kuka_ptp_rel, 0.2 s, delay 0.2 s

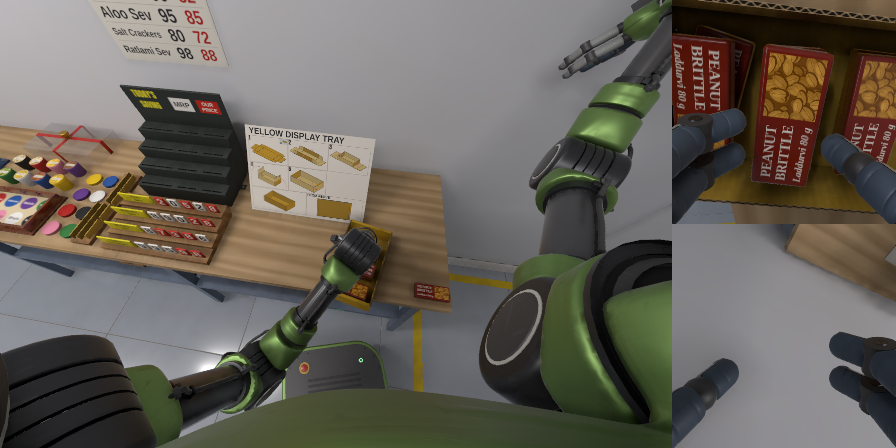R joints 42 72 68 0 -101 -138, 644 -648 471, 37 25 -89, -29 95 14, 55, tips 0 -37 145, 12 36 146, -12 35 147. L joints -52 5 118 -16 -86 -159, 378 -113 85, 1 0 -100, 89 -46 0, 46, tips 0 32 145, 12 -31 147, -12 -31 147. Torso joints 598. Base. Camera 102 -11 769, 52 -6 -85, -12 -99 0

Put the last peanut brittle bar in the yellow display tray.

R: PTP_REL {A1 0.00, A2 -0.01, A3 0.07, A4 0.00, A5 -0.04, A6 0.00}
R: GRIP(55.8)
L: PTP_REL {A1 -5.97, A2 4.43, A3 -5.41, A4 -4.84, A5 -1.30, A6 6.16}
L: GRIP(67.6)
